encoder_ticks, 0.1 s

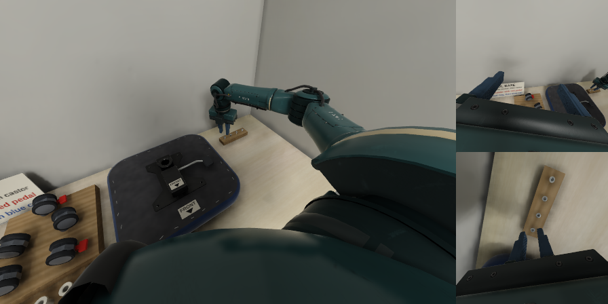R joints 75 43 -80 66 -106 84 -99, 578 -344 68, 6 -9 -99, -84 -55 0, 22. L joints 44 78 18 116 -88 87 11, 400 389 515, 88 -25 -41, -30 -95 -7, 110. Torso joints 341. Base. Head -34 46. Camera 96 -44 519, 58 -38 -72, -55 -83 0
2896,2534,1138,2804,838,3002,918,22,2550,2939,2256,3369,1047,3034,2169,110,341,0,0,2048,1666,2575

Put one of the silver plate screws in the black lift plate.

2887,2531,1136,2795,835,2990,914,22,2551,2940,2254,3369,1047,3033,2170,110,341,0,0,2048,1667,2575
